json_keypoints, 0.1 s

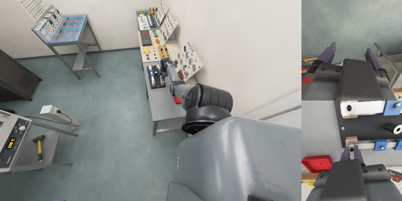R 208 -804 945, 0 0 -100, 49 -87 -1, 18. L 579 275 1051, 0 0 -100, 0 -100 0, 94. Base. Head -77 60. Camera 174 -65 1755, 11 -49 -87, -98 -22 0
{"right": {"points": [209.0, -805.0, 1064.5, 199.2, -788.1, 944.6, 217.6, -820.8, 944.4]}, "left": {"points": [579.0, 275.2, 1171.2, 578.9, 218.1, 1051.3, 579.0, 332.1, 1051.2]}, "base": [0.0, 0.0, 0.000], "head": [-1.350, 1.050]}

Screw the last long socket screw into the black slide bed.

{"right": {"points": [208.5, -805.1, 1065.0, 200.6, -798.2, 945.0, 216.0, -811.1, 945.0]}, "left": {"points": [579.0, 275.0, 1171.3, 579.0, 218.0, 1051.3, 579.1, 332.0, 1051.3]}, "base": [0.0, 0.1, 0.000], "head": [-1.349, 1.051]}
